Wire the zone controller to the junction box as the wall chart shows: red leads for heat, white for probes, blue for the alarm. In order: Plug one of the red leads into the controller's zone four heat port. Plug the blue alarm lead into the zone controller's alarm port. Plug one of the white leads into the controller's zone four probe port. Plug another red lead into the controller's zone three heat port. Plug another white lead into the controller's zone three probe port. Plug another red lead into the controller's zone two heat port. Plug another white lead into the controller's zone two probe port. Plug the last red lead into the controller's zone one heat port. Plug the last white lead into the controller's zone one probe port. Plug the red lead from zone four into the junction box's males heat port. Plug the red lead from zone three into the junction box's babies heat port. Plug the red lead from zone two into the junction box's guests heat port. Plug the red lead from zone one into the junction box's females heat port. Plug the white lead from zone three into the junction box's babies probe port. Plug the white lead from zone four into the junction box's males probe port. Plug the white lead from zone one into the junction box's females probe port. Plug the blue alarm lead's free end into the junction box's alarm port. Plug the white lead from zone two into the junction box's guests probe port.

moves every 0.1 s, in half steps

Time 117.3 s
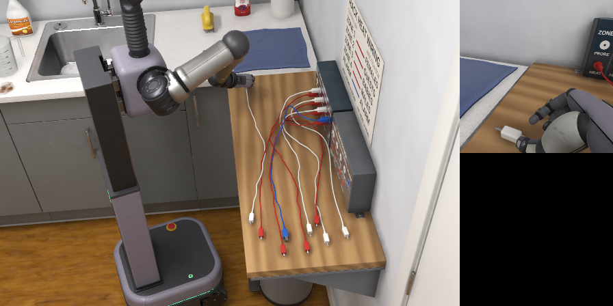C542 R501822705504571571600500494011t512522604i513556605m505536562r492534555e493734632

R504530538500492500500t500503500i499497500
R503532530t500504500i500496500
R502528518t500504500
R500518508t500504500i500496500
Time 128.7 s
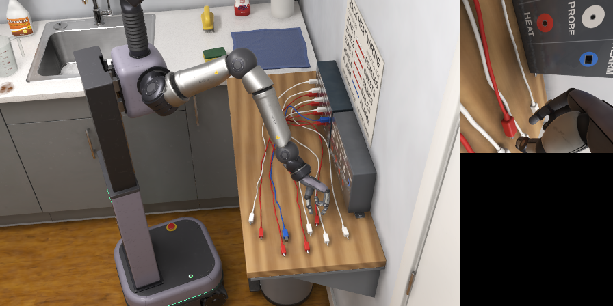C542 R549820532493582443599500488011t513522605i513557606m505536562r492534555e497728597

R494516501500502500500
R494532501500504500500t500505500i500495500
R494542501i500494500
R496536501t500506500i500494500
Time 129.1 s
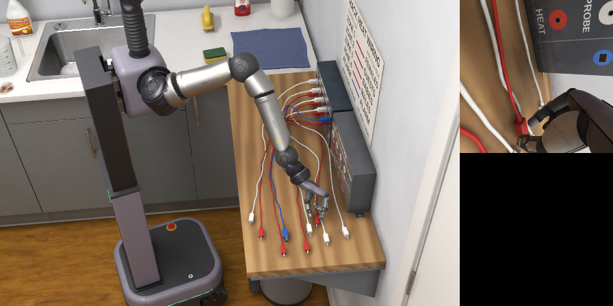C542 R549824532492582443599500486007t513526605i513553606m505536562r492534555e499732597

R496522501t500505500i501493500
Rt500501499i500497499
Rt501507498i502492497m500500499r500500499
R498500500t502516495i503483494m500500497r500500497
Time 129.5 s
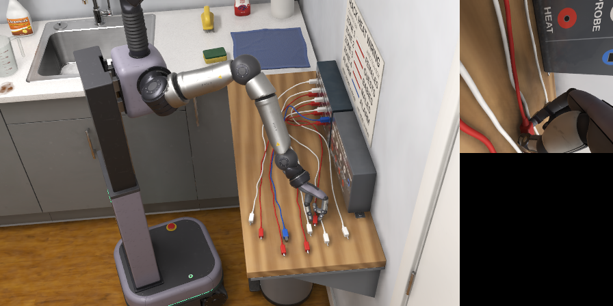C542 R548827531492582443599500486003t512527605i513550605m505536562r492534555e500734597

Rt502520493i503480492
R498496502m500500497
R502480508500498500500i501481492m500500497r500500498
R503464514500492502500t506519493r500500498
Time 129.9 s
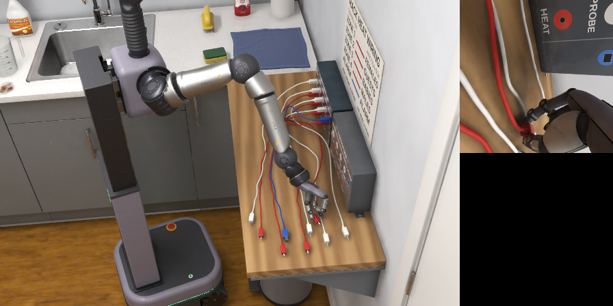C542 R549826532492582443599500487000t506531603i518548606m505536558r492534552e499733597

R504440526500476500500t510517494i495483492m500500497r500500498
R497430542500458500500
R490440556500448500500t510519493i502482492m500500497r500500498
R489454562500442500500
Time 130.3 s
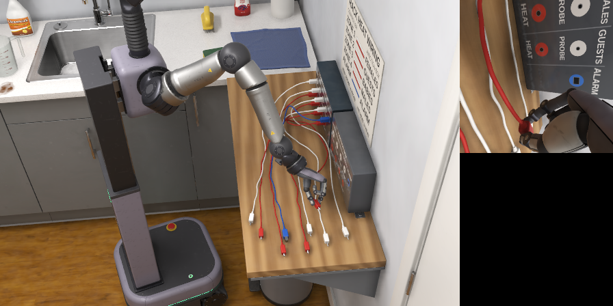C542 R549815539506582442599500511000t511530604i523547606m505536555r492534550e492721593

R490472566502440500500i498481491m500501498r500501498
R492482565502440500500t508518493i492481490
R490490564502440500500
R489492562500440500500t511518493i501481492m500501499r500501499
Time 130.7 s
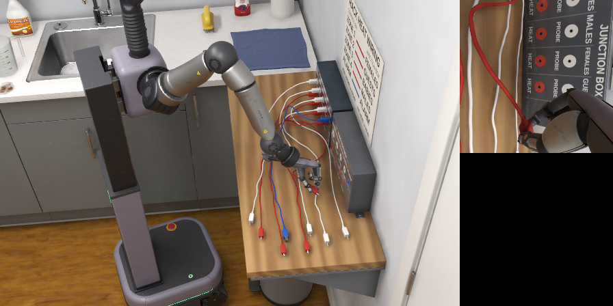C542 R548812550526582449589500545002t515528605i515549606m505537553r492535548e484713582

R491496561500440500500
R491496559500442500500t503520493
R493498559500442500500i498480491e464506438
R492498557500442500500e482506467
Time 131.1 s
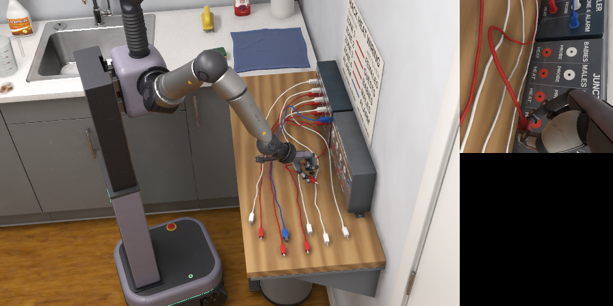C542 R548812559540582459571500570003t516528605i519549606m505538553r492536547e476712571

R493498559500440500500e501506494
R493498559500440500500i501481492e512504508
R494500563500440502500e517508513
R496502564502440502500
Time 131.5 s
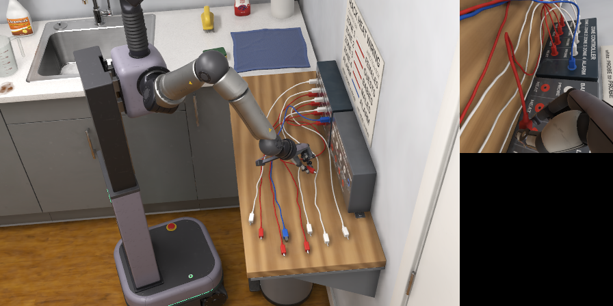C542 R547811571553582478538500593002t518529605i513549606m506538553r492536547e477713571

R500506566500440502500t500519493i503482493
R509510568500442500500
R532520560500446500500t498518493
R557530551500452500500
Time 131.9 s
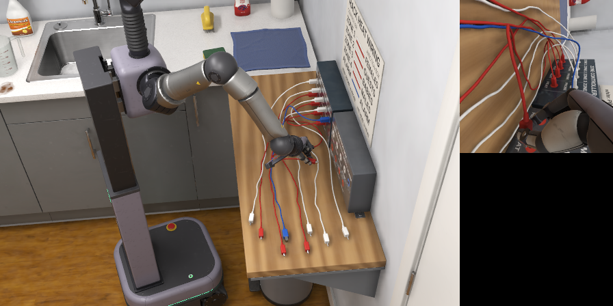C542 R549813581557582495508500600002t518529605i513550606m506538552r492536547e483716575

R569530534500468500500
R566524522
R545510510
Rt498518493i504480492
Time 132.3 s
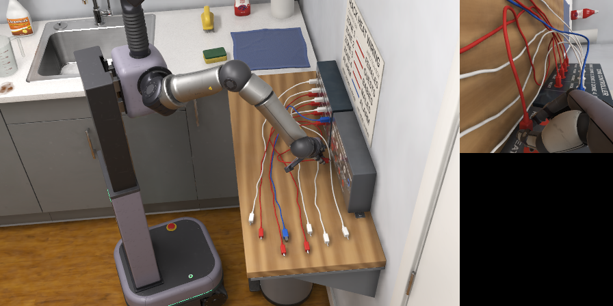C542 R561818586557582503494500600002t517529605i513550606m506538552r492536547e492726579

hold
hold
hold
hold
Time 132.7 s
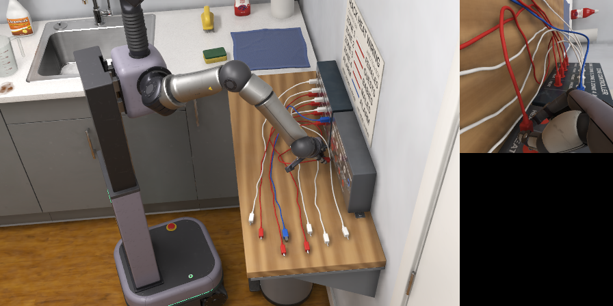C542 R561818586557582503494500600002t514529605i513550606m506538552r492536547e492727579

R498498502500498500500
R498498500500486498500
R500498498501476496500t499518493
R506498499501478496500
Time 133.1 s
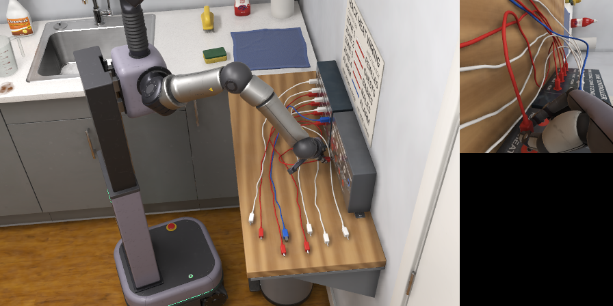C542 R561818586558581508486500599002t513529605i513550606m506538552r492536547e493728579

R510498500
R513498503
R513498503
R515496503
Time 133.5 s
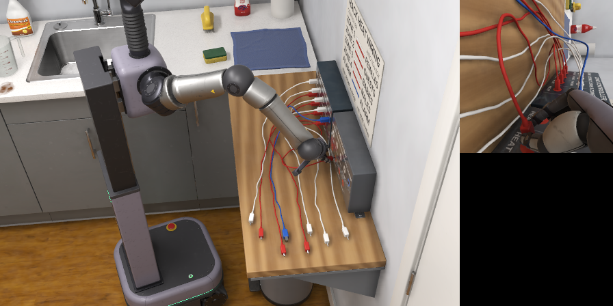C542 R563818586558581511482500598002t511529605i513550606m506538552r492536547e494731579

R516496500
R517498502
hold
hold
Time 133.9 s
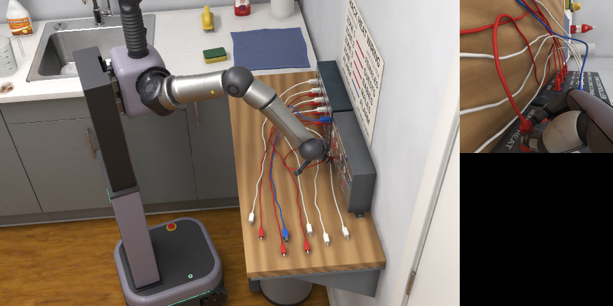C542 R564818586558581511482500598002t511529605i514550606m506538552r492536547e495732580

hold
R503498503
R490498502e489486488
R486500501
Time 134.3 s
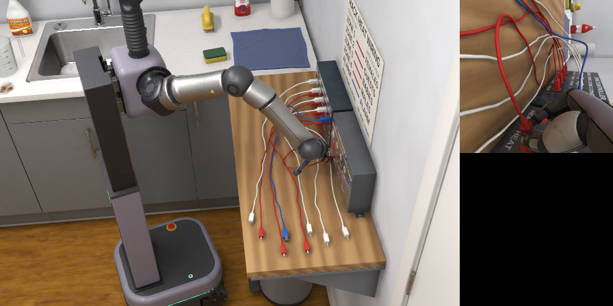C542 R564817586558581511482500598002t511529605i514550606m506538552r492536547e494731579

R486500501t503518494
R488498501
hold
Rt505518493
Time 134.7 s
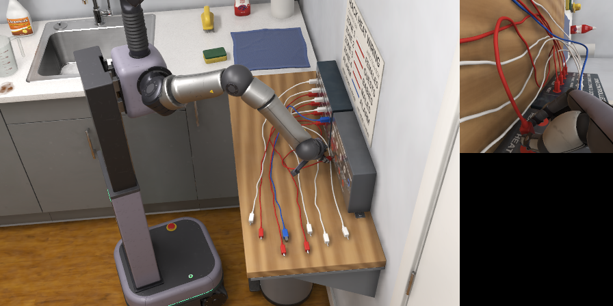C542 R562818586558581511482500598002t510529605i514549606m506538552r492536547e493730578

hold
hold
R497500505500514502500
R497500507499528504500
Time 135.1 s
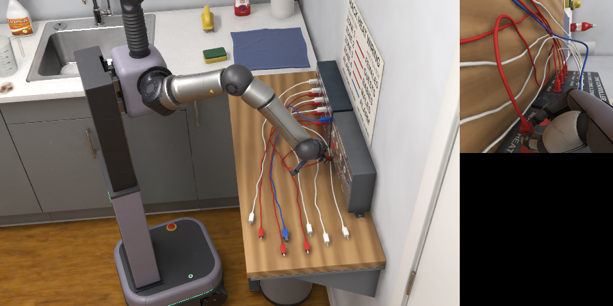C542 R562818586558581508487500599003t511529605i514549606m506538552r492536547e493729578

R495498507499536504500
R495498507499536504500
R495498505499526504500
hold
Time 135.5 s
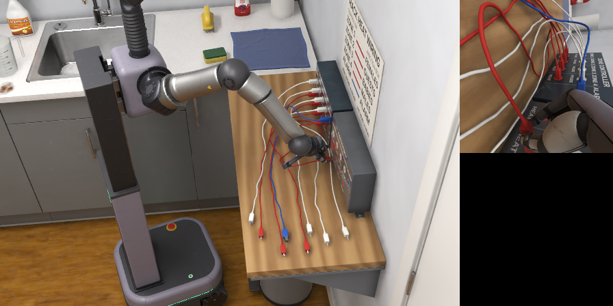C542 R561818587556583497505500600003t511529605i514549606m506538552r492536547e491725579

hold
R498498500500502500500
hold
hold
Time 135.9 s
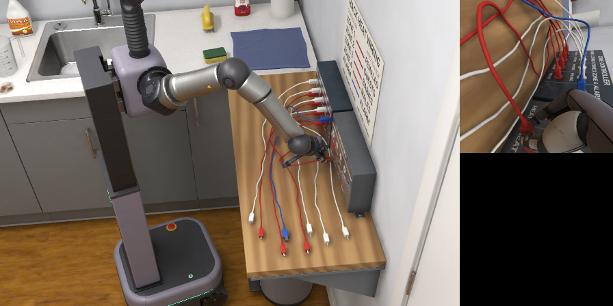C542 R561818586556583496507500600003t511529605i514549606m506538552r492536547e491725579

hold
hold
R499500504502502498500t505519494
R501500504501502496500
R505498503
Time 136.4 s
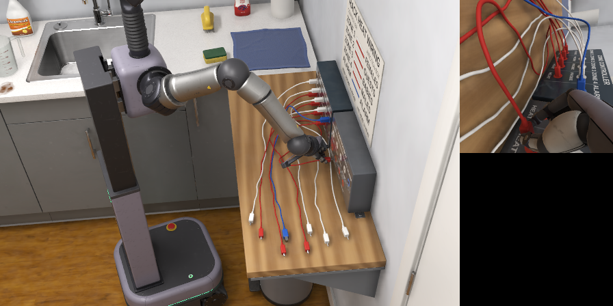C542 R562818587557582496508499600003t512528605i514549606m506538552r492536547e491725579

R509498502499502496500
R511498502
R513498503
R515498501500500500500
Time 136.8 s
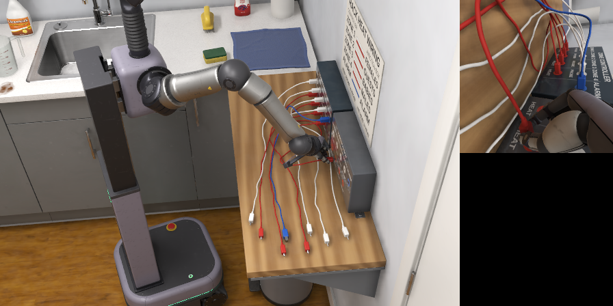C542 R564818587558581496508499600003t512528605i514549606m506538552r492536547e492726579

R517498502
R515498501
hold
hold
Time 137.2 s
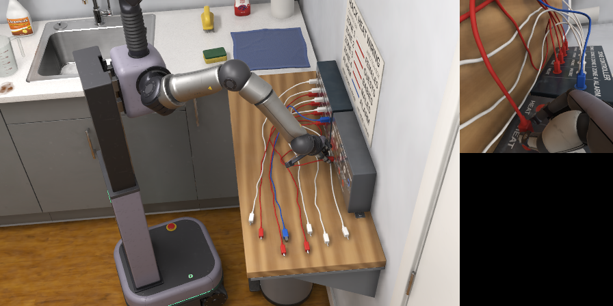C542 R565818587558582496508499600003t514528605i514549606m506538552r492536547e493727580

hold
R510500498498498498500t502522490i504477489
R512500497496496499500t503532483i506468481m500500501
R516498496494494499500t504534481i507466479
R522498497492492500500
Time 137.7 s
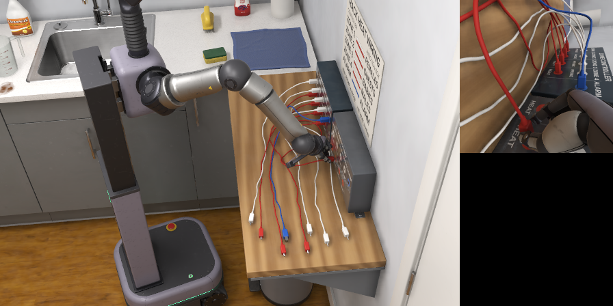C542 R565818587558582496506501600002t514529605i514549606m506538553r492536547e493727581

R526498496492490500500
R528500498492488500500t503534482m500500499
R528502498492490500500
R528500498494494499500
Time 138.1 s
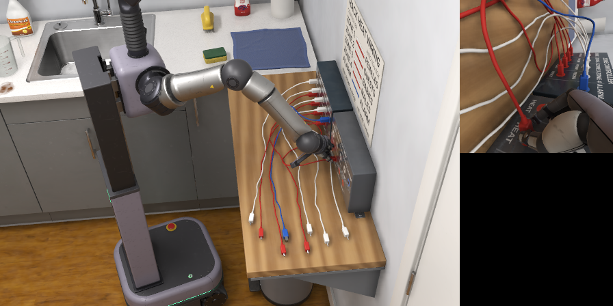C542 R567818587557582496499505600002t514529605i514549606m506538553r492536547e495729583

hold
hold
hold
hold
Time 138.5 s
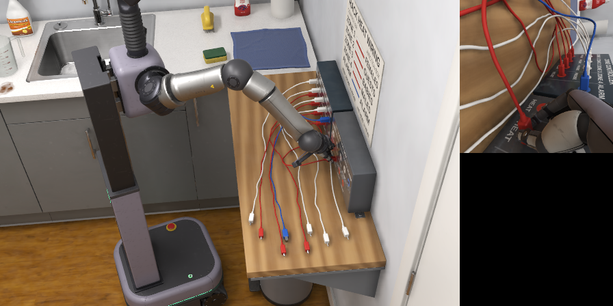C542 R567817587557582496497507600002t517529605i514549606m506538552r492536547e496730584

R516502498502506498500t500519493i503481492
R508500500505510497500t499500500i500499500
R502500502507514496500t500499500i500501500
R495500503510514498500t500497500i501502500e485486477
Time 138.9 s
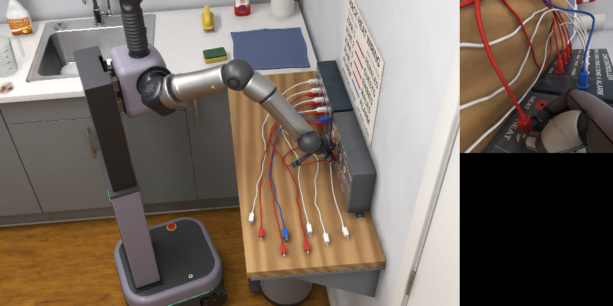C542 R568817587558582496502504600005t517527605i513551606m506538552r492536547e495728583

R486498503508512498500t500497499i500503499
R484492502506510499500t499494499i500506499m500500502r500500502
R475474491504508499500t497495499i499505499m500497504r500499504
R466458475502512500500t497497500i499503500m500500506r500498506
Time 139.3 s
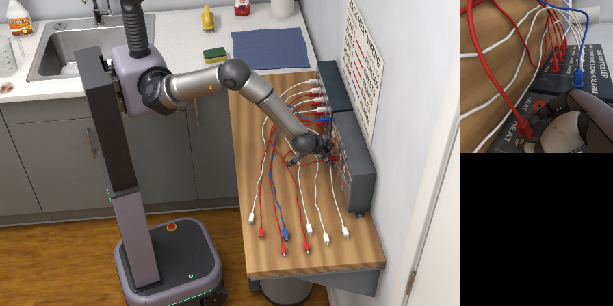C542 R565815586558581495509500600012t515522604i513557605m506536555r492535550e492726580

R454458443502526500500t497500500m500500505r500498505
R450466415500540500500m500500503r500499504
R453482400500552500500i500499500m500500502
R459492399500556502500m500500502e453476455
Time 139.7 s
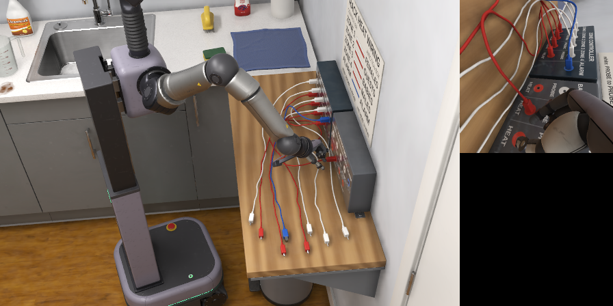C542 R557810571555581481533499595012t513522604i513557606m506537559r492534555e484717574

R464500406500558502500r500500501
R468502411500558502500m500500502
R469504417500560500500
R471504418498560500500m500500502
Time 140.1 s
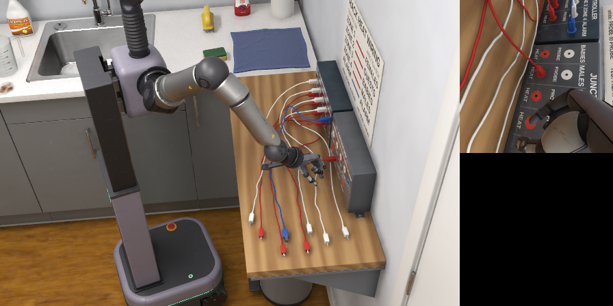C542 R552811556547582466560499580012t513522604i513556605m506537561r492534555e477715568

R471506418498560500500
R473506416498558502500
R475506415500558500500
R474506414500558500500
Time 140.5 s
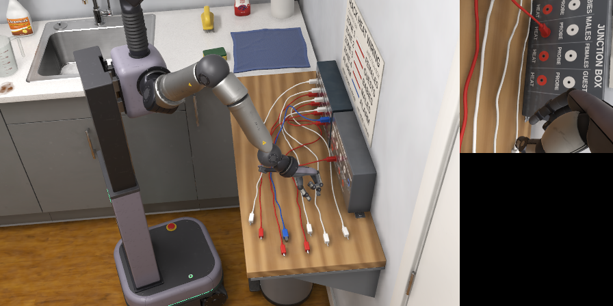C542 R547812539529582451586500550012t513522604i513556605m506537562r492534555e478714569

R473506408500560500500
R471508400498560500500
R472514392498558500500
R472522385498552500500
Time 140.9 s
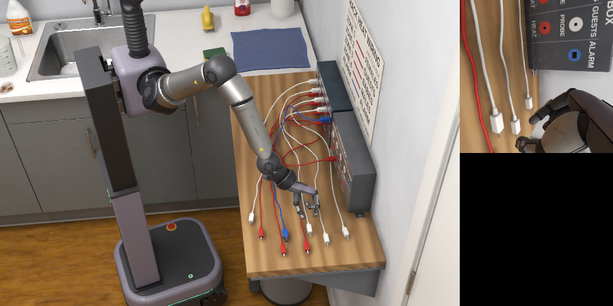C542 R541815521510582444598500517012t513522604i513556605m506537562r492534555e483717573

R479530398500536500500
R486532419
R493524452
R495512479
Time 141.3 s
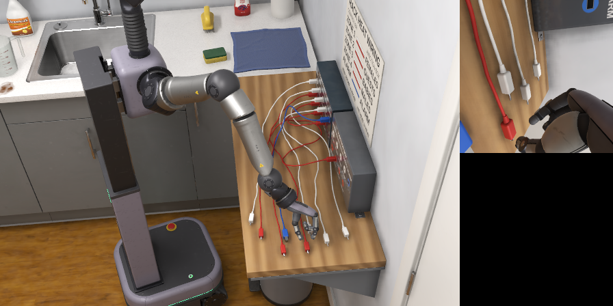C542 R539820508503582443600500506012t513522604i513556605m506537562r492534555e484725566

hold
hold
hold
R500516500
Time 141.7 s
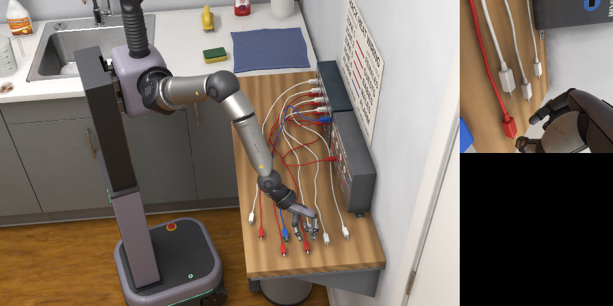C542 R539820507503582443600500506012t513522604i513556605m506537562r492534555e484725565

R500532500498502498500t499503500i500495500
R500542500t499504500
R500536500t500504500i501494500
R500522500t500504500i501494500
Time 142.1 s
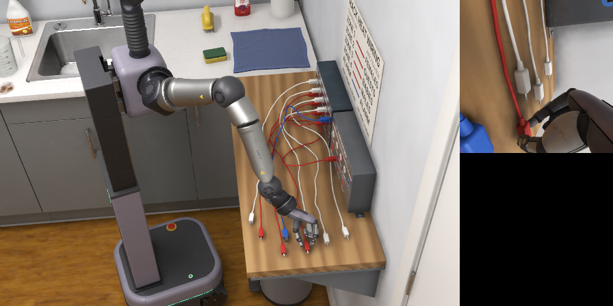C542 R539827507503581442600500505006t512526604i513551606m506537563r492534555e487730566

R498510500t500503500i500494500
Rt501500500i500498499
Rt501506498i501492497m500500499r500500499
Rt502513496i503486494m500500497r500500497
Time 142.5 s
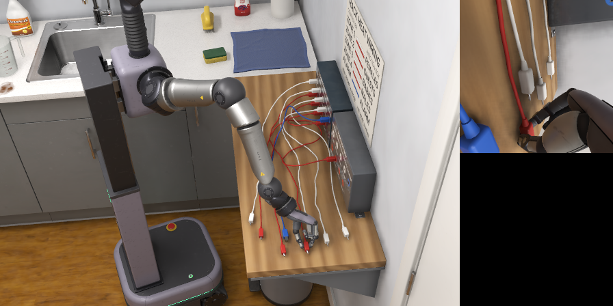C542 R539827507503581442600500505004t512526604i513549605m506537562r492534555e488732566

R498496502t502517494i503483493
R498474509m500500497
R499448521500498500500m500500497r500500498
R499424551500482500500t501513496i502486495r500500498
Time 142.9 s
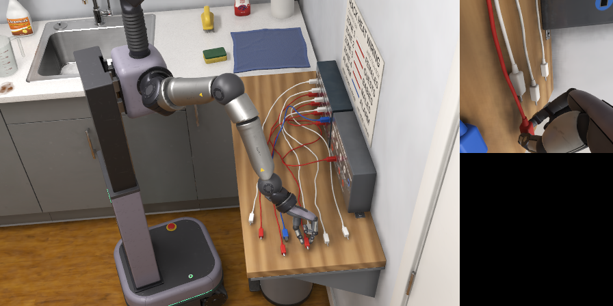C542 R539823509504582442600500506003t513527604i513549605m506537558r492534552e487728567

R500416584500464500500t501508498i502491497m500500497r500500498
R500434611500448500500t501506499i501493498r500500498
R503458622500440500500t501508498i502491497m500500497r500500498
R503482624500438500500t501511496i501489496r500500498
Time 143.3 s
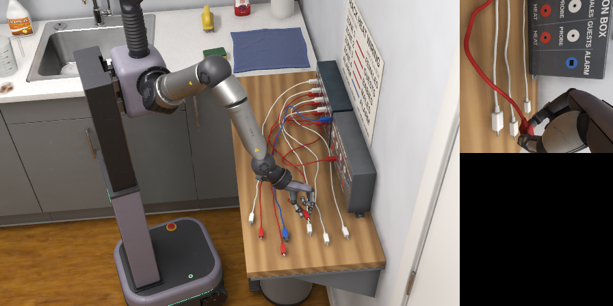C542 R540812527521581446594500535004t512526604i514549605m506537555r492534549e479715570

R504492620500436500500t502513496i502488496m500500498r500501498e478478503
R505496616502436500500t502514495i502486495m500501498e489486507
R505498614502436502500t502516495i503485494e507490523
R505498612502436502500t502517494i503484493r500501499e512494524
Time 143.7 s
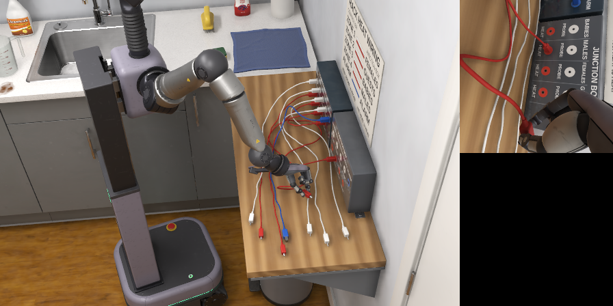C542 R542811544537581455577500564004t512527604i513548605m506538553r492535548e477712572

R502500610500436502500
R504500608500436500500
R504498608500436500500
R505498612502436500500
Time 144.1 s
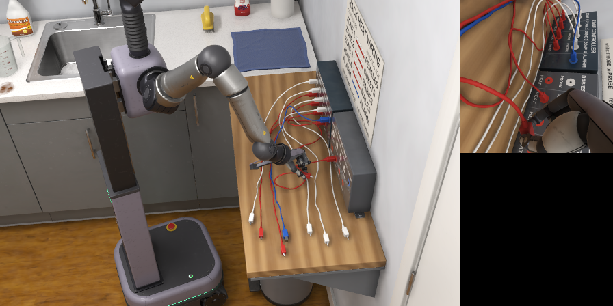C542 R543811566552581475543500590003t511527604i514548605m506538553r492535547e479711576

R506498618502438500500
R510500625500438500500t504516494r499501500
R519504629500440500500t504511497i501489496
R542520622500448502500t503507498i500494498
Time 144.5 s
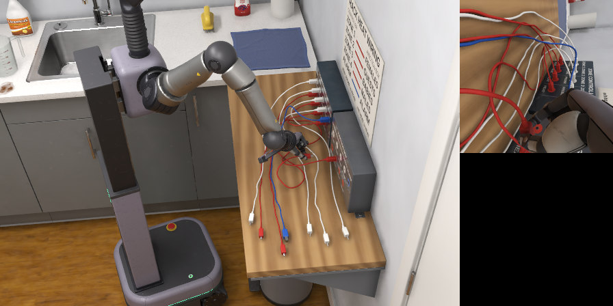C542 R546812588558582495508500600004t512527604i514548605m506538553r491536547e483712582

R566534604500462502500t503508498i501493498e557556536
R580536572500478500500t502510497i501491497
R577526540t502512497i502488496
R551512515t502513496i502486495
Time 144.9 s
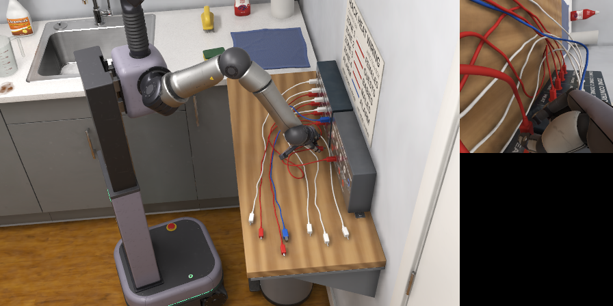C542 R559818600557582503494500600004t513527604i513549606m506538553r491536547e492722588

R524504505t502514495i503485494
Rt502516494i503484493
Rt501511497i502489496
Rt501507498i500493498
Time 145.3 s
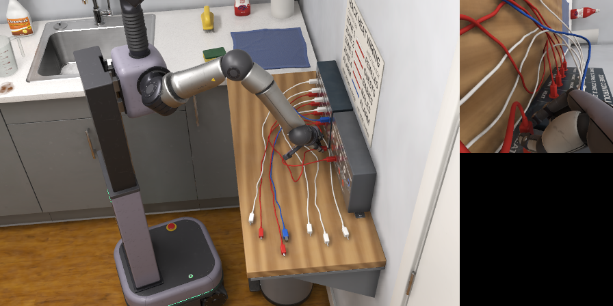C542 R561818600558582503494500600003t513527604i514549605m506538553r491536547e494724589

hold
hold
Rt501507498
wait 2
R499496504502500498500
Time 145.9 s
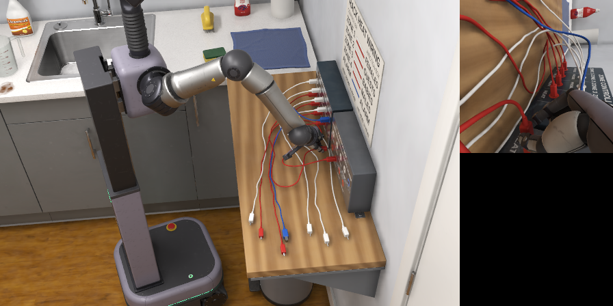C542 R561818600558582503494500600004t513527604i513549606m506538553r491536547e494724589

R501496504501498496500
R505496505
R509496504
R511498504
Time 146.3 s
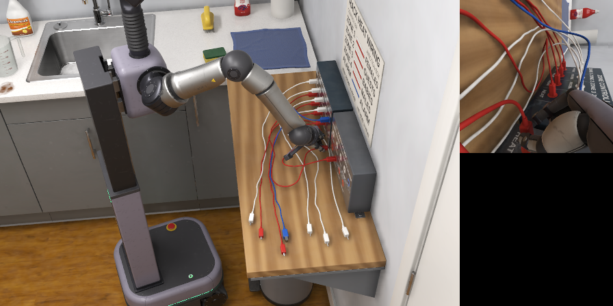C542 R562818601559581504493500600004t513527604i513549606m506538553r491536547e494724588

R513498503
R516498500
R516498500
R514498499t499508498i502491497
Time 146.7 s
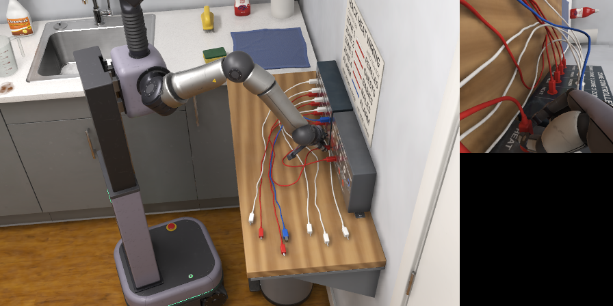C542 R564818601559581504493500600004t514527604i513549606m506538553r491536547e495726589

Rt498507498i501492497
Rt498508497i501490496
Rt498510497i501489496
Rt499512496i502488495
